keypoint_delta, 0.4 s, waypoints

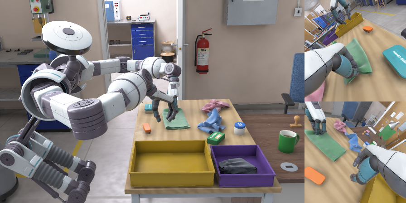R 38 632 1365, 0 100 0, 95 0 31, 31, tips 22 33 153, 30 84 154, 6 83 154. L 101 732 1704, 1 100 -5, -5 5 100, 0, tips 20 -44 154, 27 -65 155, 6 -63 154. Base. Camera 757, -1 37 93, 100 3 0

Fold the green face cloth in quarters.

R501500500495501499504501501t500500500i500500500m500501500 L502499498498500502498500502t504467487i502522491m501507497 B500500500
